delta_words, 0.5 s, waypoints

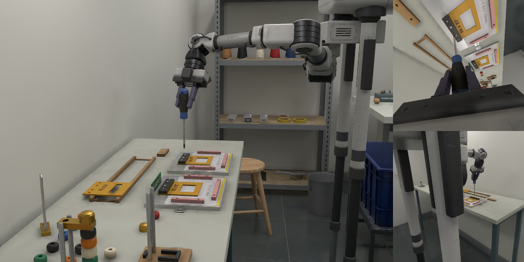R -44 219 1443, -25 85 -47, 90 2 -44, 33. Base. Camera 425, 0 21 98, 100 1 0

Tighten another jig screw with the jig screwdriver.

R right 1 up 3 away 10 ccw 42 close 33 B500500500
